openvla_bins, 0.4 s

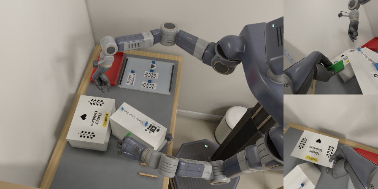R -180 -23 1173, 33 85 41, -86 9 51, 8, tips 15 30 124, 15 64 125, 6 44 74, -10 40 66, -21 39 59. L -69 212 1020, -40 13 91, 79 56 26, 1, tips 16 -40 123, 20 -55 126, 4 -55 124, -12 -54 121, -29 -51 108. Base. Camera 1209, 1 -55 -84

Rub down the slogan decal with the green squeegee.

128 127 128 128 128 128 22 128 128 128 128 128 128 128 128 128 128 128 128 128 128 128 117 60 133 101 178 130 0 127 129 129 128 128 128 128 128 128 128 128 128 128 128 128 128 128 128
